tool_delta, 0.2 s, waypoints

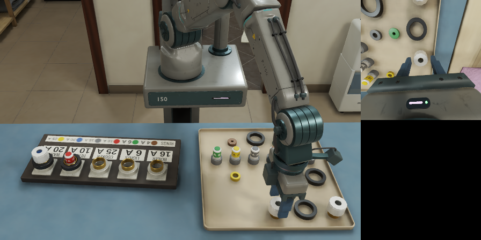R 215 658 502, 0 100 -1, 9 -1 -100, 51. Base. Camera 710, -1 64 77, 100 1 0

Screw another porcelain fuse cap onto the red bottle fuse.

R500500512 B500500500
